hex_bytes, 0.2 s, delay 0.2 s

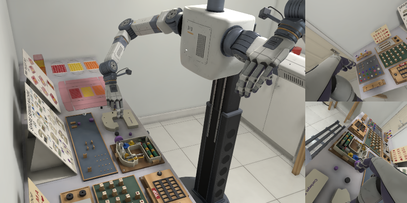R -149 745 1256, 0 100 -1, 36 -1 -93, 85, tips 15 -3 124, 23 96 125, 6 97 125, -10 41 66, -21 39 60. L 291 324 707, 0 100 0, 85 0 53, 96, tips 15 12 123, 21 -106 124, 4 -106 125, -13 -107 122, -28 -104 102. Base. Camera 859, 2 48 88, 100 -4 0

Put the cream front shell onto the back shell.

8656188FB8008008001CB800800800800800800800800800800800800800800800800800800800800800000800800800800800800800800800800800800800800800800800800
